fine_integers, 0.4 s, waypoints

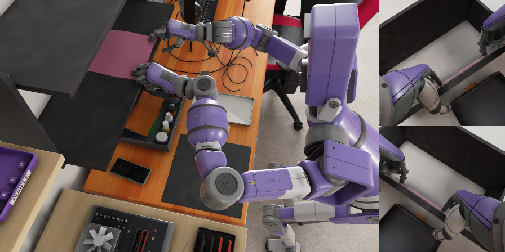R 676 -159 350, 74 12 -67, 66 10 75, 31, tips 15 17 124, 15 83 126, 6 43 73, -10 40 65. L 680 17 350, 74 -9 -66, -66 8 -75, 31, tips 15 -17 124, 15 -83 125, 6 -44 73, -10 -40 64. Base. Camera 363 683 1128, 14 -56 -82, -97 -23 -1
67616,-15854,35027,16072,18734,8449,3137,1531,1678,12435,1492,8286,12558,607,4343,7317,-995,4032,6499,68018,1653,35038,-16309,18399,-8286,3144,1535,-1703,12423,1513,-8320,12533,641,-4373,7262,-1003,-4037,6447,0,0,0

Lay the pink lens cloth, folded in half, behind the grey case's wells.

67353,-15818,35269,16095,18756,8424,2853,1516,1929,12434,1471,7838,12513,599,4354,7410,-995,4030,6520,67621,1558,35231,-16313,18436,-8256,2606,1524,-1952,12451,1485,-7696,12562,639,-4373,7506,-1006,-4053,6639,-19,20,1
